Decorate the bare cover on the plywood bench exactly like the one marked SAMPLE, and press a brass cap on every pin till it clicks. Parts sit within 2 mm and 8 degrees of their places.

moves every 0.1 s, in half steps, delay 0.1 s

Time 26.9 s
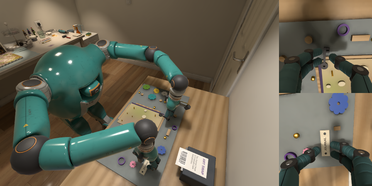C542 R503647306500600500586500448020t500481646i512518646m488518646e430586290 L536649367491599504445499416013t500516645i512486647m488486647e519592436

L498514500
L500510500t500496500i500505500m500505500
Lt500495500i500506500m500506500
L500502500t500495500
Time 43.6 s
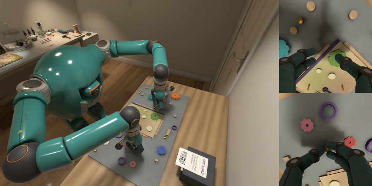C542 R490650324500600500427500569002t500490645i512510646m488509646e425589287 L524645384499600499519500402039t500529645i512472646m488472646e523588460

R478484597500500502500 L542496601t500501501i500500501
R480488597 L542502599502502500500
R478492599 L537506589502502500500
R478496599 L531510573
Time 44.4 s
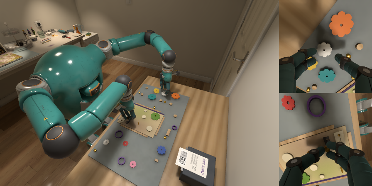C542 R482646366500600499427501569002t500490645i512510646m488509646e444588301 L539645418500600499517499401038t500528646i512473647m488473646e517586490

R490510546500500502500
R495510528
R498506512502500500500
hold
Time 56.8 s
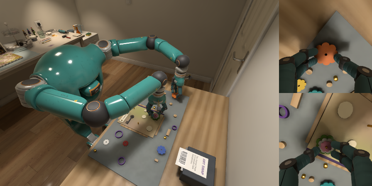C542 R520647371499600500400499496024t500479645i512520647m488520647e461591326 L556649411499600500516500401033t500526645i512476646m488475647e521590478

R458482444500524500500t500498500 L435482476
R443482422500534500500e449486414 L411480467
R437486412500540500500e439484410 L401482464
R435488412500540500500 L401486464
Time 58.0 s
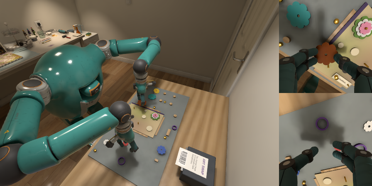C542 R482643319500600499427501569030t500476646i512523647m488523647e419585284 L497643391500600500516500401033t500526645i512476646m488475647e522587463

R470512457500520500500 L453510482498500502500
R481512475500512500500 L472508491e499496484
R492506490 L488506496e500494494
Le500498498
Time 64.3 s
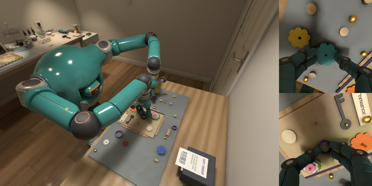C542 R503651371499600499437500578019t500481645i512517646m488517646e455592315 L517651412499600500502500400036t500526645i512474646m488472647e519588487

Lt500501500i500501500m500501500
Lt500497499i500503499m500503499
Lt500495499i500504499m500505499
hold
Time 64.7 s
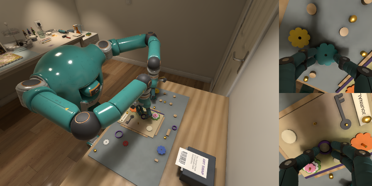C542 R503651371499600499437500578023t500479645i512520646m488520646e455592315 L517651412499600500502500400035t500526645i512474647m488472646e519588487

hold
R500498500
R500490500
R502480498t500495500i500505500m500505500
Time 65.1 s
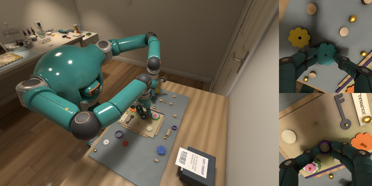C542 R503651371499600499437500578023t500479645i512520646m488520646e455592315 L517651412499600500502500400034t500525645i512474647m488473646e519588487

R505478486t500493500i500507500m500507500
R513480469 L500502500
R522480445500502500500t500496500 L500494500
R531480423 L498486498
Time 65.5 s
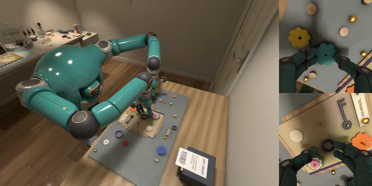C542 R504646368499600499437500578034t500474645i512525646m488525647e454589314 L517651412499600500502500400034t500525645i512474647m488473646e519588487

R533482415500502500500 L493480484
R533488413500504498500 L487480466
R533494413e485490483 L476480441e518494441
R535498415498502500500 L465480419e517492417
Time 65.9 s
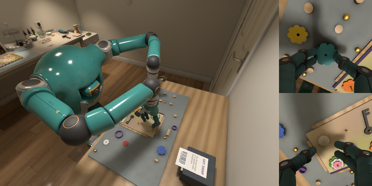C542 R511643350499600500439500579037t500472645i512526646m488527647e450588308 L516647408499600500502500400034t500525645i512474647m488473646e520587483

R535500415498502500500 L461482409e514496405
R533506417500502498500 L461486409
R529512423500504498500 L461494409
R524510437 L461496409498500498500
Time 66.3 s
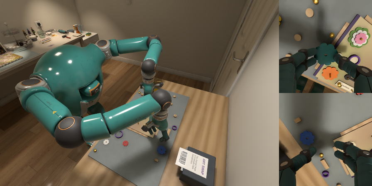C542 R518643332499600500440500580037t500472645i512527646m488527647e448587306 L507643390499600501502501400034t500525645i512474647m488473646e522587463

R516512459 L461500409
R509510478 L461502411
R504506490 L465506421
L472510435
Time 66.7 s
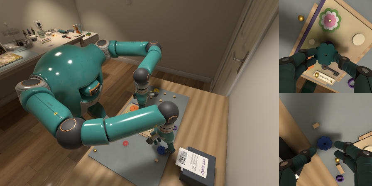C542 R521645322499600500441500581037t500472645i512527646m488527647e449589307 L499643370499600501502501400034t500525645i512474647m488473646e520588442

L480512455
L489510474
L496506490
hold
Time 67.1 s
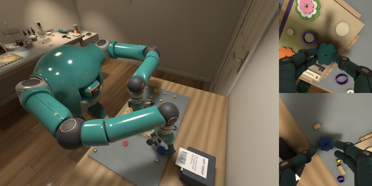C542 R522646321499600499441500581037t500472645i512527646m488527647e449589307 L494645360499600500502500400034t500525645i512474647m488473646e517589431

hold
hold
L500502500
L500504500498502500500
L498508500
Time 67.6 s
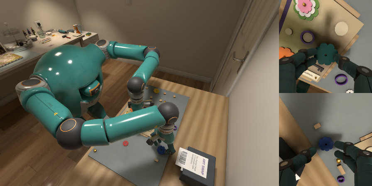C542 R522646321499600499441500581037t500472645i512527646m488527647e449589306 L494646359499600500502500400034t500525645i512474647m488473646e517589431

R500502500t500503500i500497500m500497500 L500510500
R500512502t500503499i500498500 L500512500
R500520502t500503500 L500514498
R500524502t500503500i500499500m500498500 L500516498
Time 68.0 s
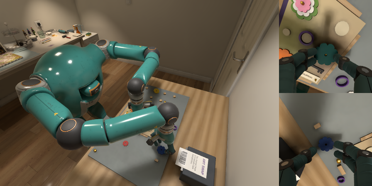C542 R522646321499600499441500581034t500474645i512525646m488525647e449590306 L494648360499600499502499400034t500525645i512474647m488473646e517591432

R500522500t500499500i500501500m500499500 L500516500
R500516500t500500501i500499500m500501500 L500514502
R500510500t500499500m500501500 L500508500
L500504500
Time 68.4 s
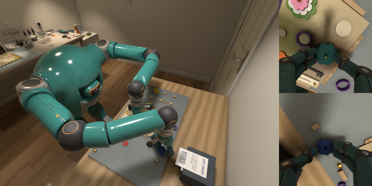C542 R522651322499600499441500581032t500475646i512525646m488524646e449592306 L494651359499600499502499400034t500525645i512474647m488473646e517593432

hold
Rt500504500i500497500m500496500
Rt500505500i500496500m500495500 Lt500498499i500502500m500501500
Lt500503500i500497500m500498500
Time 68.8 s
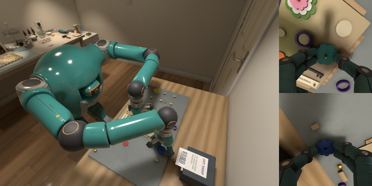C542 R522652322499600499441500581031t500475645i512523646m488524647e449592306 L494651359499600499502499400034t500525646i512474646m488473646e517593432

Rt500505500i500496500m500501500 Lt500507500i500495500m500496500
Rt500505500i500496500m500502500 Lt500508500i500494500
Rt500499500 Li500494500m500497500
Rt500503499i500499500m500496500 Li500497500
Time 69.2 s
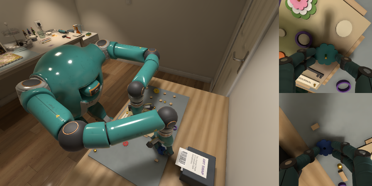C542 R522651322499600499441500581024t500480646i512520646m488522647e449592306 L494652359499600499502499400042t500530645i512471646m488470646e517593432

Rt500505498i500497499m500494499 Lt500501500i500499500
hold
hold
L500498500
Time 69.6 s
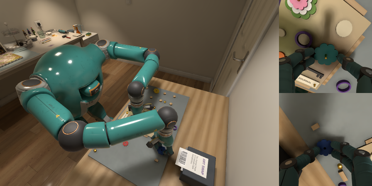C542 R522651322499600499441500581021t500481645i512519646m488519646e449592306 L493652359499600499502499400047t500533645i512468646m488469646e517593432

L500488500
L502478502t500496500i500504500m500503500
L509474514502500502500t500497500i500502500m500501500
L517476533506502504500t500494499i500504500m500504500
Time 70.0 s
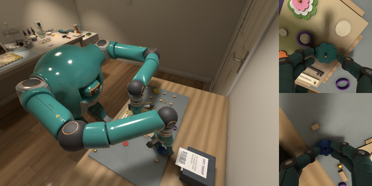C542 R522651322499600499441500581020t500481645i512518646m488519646e449592306 L494649360499600499502499400046t500533645i512469646m488469646e517592432

R500494500 L532480559508502506500t500499500i500501500m500500501
R500486502 L543486580512500508500t500496500i500503500m500503500
R493480516500498500500 L549488592514500509500t500499500m500501500
R483480535500496500500 L550490594514500509500t500497500m500503500
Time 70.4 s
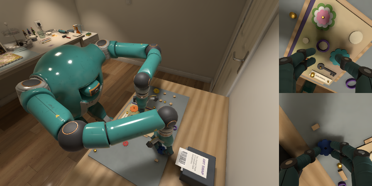C542 R521650322499600499441500581020t500481645i512518646m488519646e449592306 L500645371496600505501505400040t500529645i512472646m488471647e520589442

R468480561500492500500 L549492592514500509500t500501500m500501500e509486572
R457480584500488502500e492484492 L549494590514500509500
R449484594500486502500 L549496592514500509500
R450486596500488502500 L549500592514500509500
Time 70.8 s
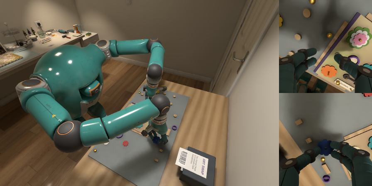C542 R515646334499600499436500577020t500481645i512518646m488519646e447589305 L511643392489598515500515401037t500528645i512473646m488473647e522587458

R452490596500488500500 L549502590514502509500
R452494596502486500500 L549506590514502509500e494488552
R451498594502486502500 L543510580512500508500e492478546
R450498596502486502500 L536510565510500506500
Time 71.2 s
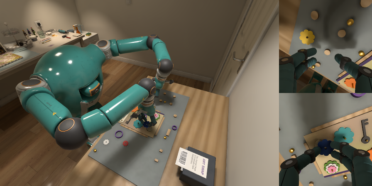C542 R505643355500600499429501570020t500481645i512518646m488519646e449588306 L522644412482595525497525403038t500528645i512473646m488473647e522586472

R450502596500486502500e525496535 L524512543508500504500
R451506594500488502500e528496541 L515510527
R457508582502490502500 L506506512
R465510567502490502500
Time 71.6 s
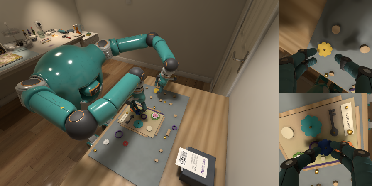C542 R494644376499600498422501563020t500481645i512518646m488519646e454587314 L528646422479593530497530405038t500528645i512473646m488473647e521585477

R476510547
R487508527500496500500
R494506510
hold
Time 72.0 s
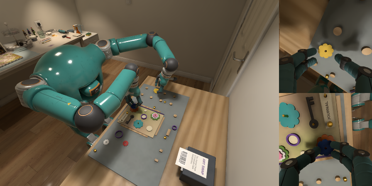C542 R489646387499600499419500559020t500481645i512518646m488519646e458589320 L528646423479593530497530405038t500528645i512473646m488473647e521585478

R500500500
hold
R500500500500498500500 Lt500497500i500503500m500503500
R502502500500492500500 L498510502502500502500t500498500i500502500m500502500
R504506500500486500500 L498520506502500504500t500498500i500502500m500502500
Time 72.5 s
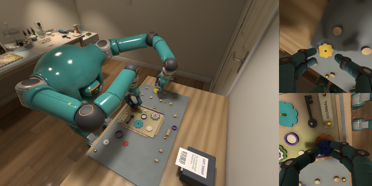C542 R489646387499600499419500558020t500481645i512518646m488519646e458589320 L528646423479593530497530405037t500528645i512474646m488474647e521585478

R502508500500490500500 L496522508t500498500i500501500m500502500
R500508500 L496520506t500495499i500504499m500504499
R500510500 L496514504t500499500i500501500m500501500
R500512500 L498510502t500497499i500503499m500503499
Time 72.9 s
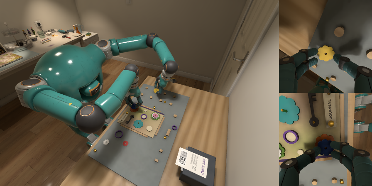C542 R489647387499600499415500553020t500481645i512518646m488519646e458590320 L527650424477592531496531405031t500525645i512476646m488476646e521587478

R500514500 Lt500497501i500503501m500504501
R500512500 L500502502
R500510500 Lt500497501i500503501m500504501
R500506500 Lt500495500i500505500m500501500
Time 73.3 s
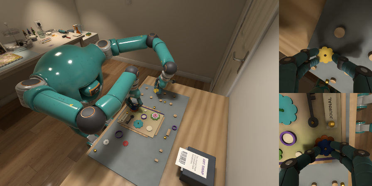C542 R489650387499600499415500553020t500481645i512518646m488519646e458592320 L527652424478592531496531405025t500522645i512479647m488480647e521587478

Rt500501499i500501500m500499499 Lt500495500i500506500
Rt500496500i500505500m500503500 Lt500495500
Rt500492500i500507500m500506500 Lt500500499i500503500
Rt500492501i500506501 Lt500497499i500503499m500504499
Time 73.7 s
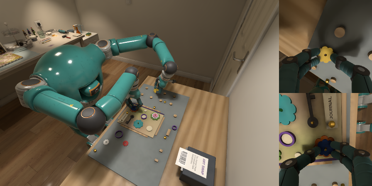C542 R489651387499600499415500553021t500481645i512519646m488519646e458592320 L527651424478592531496531405021t500519646i512481647m488480647e521587478

Lt500494498i500505498m500506499
Lt500494498m500506498
Ri500501500 Li500505498
L500502500
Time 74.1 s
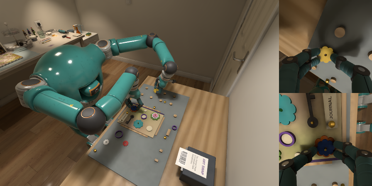C542 R489651387499600499415500553034t500474646i512525647m488525646e458592320 L527651424478592531496531405021t500519646i512481647m488481647e521587478

R502490500 L500494500
R500480498t500505500i500495500m500496500 L498486498
R491478486 L491482486498500498500t500495499i500504499m500504499
R479482471t500505500i500495500m500495500 L483482467496498496500
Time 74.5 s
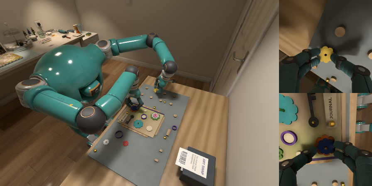C542 R489649387499600499415500553034t500474646i512525647m488525646e458591320 L527650424478592531496531405021t500519646i512481647m488481647e521587478

R462484447t500505500i500495500m500495500e466488443 L470480437492496492500
R449484428500502500500t500504500i500496500m500495500e451482430 L457480416490494490500
R443486420500504500500i500498500m500499500 L450482406488494490500
R443490420t500506498i500495499m500496499 L450484404486494489500
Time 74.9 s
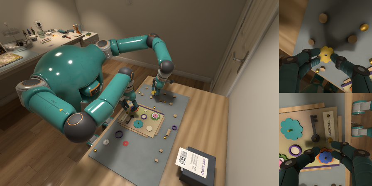C542 R482645377500600499415500553021t500481646i512519647m488519646e451588309 L521646412482595526500526404021t500519646i512481647m488481647e522586472

R443496420500502502500t500502500i500498500m500499500 L453490408488494488500e502490436
R443496418t500500501i500499500 L452492406488494490500
R443498420500504500500t500498501 L452496406488492490500
R445500420 L452500406486492491500
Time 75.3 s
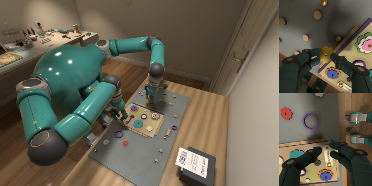C542 R469643359500600500416500555015t500484645i512516646m488517646e434587293 L510643391488598516506517402021t500519646i512481647m488481647e522584457

R445504420498502502500 L453502408486494491500
R443506420498502502500 L453504410486494491500
R443508420e389484464 L459506417488494490500
R445510422500504500500e385478474 L465508431490496492500
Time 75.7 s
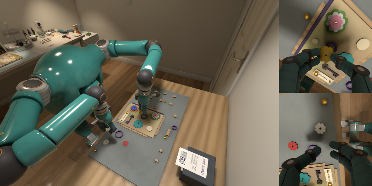C542 R456644341500600499418500557017t500482646i512516647m488517646e412585282 L499644371495600506513506401021t500519646i512481647m488481647e520585441

R451514432e395482484 L476510455492498494500
R460514441e412484493 L487508474
R475512461 L496506490498498500500
R485512479
